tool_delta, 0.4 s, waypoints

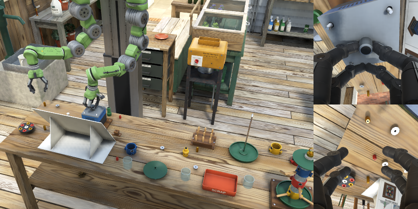R -766 1111 1711, 5 99 -16, 96 0 29, 54, tips 18 -35 146, 18 35 147, -18 35 146, -18 -35 146. L -397 1127 1552, -18 98 10, -52 -1 -85, 16, tips 18 16 146, 18 -16 145, -18 -6 142, -18 6 142. Base. Camera 1270, 1 58 81, 100 -1 0

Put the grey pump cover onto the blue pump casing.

R504551571500498500501t500500500i500500500m500500500r500500500 L499500499500500500506t500503500i500497500m500497501r500503501 B500500500
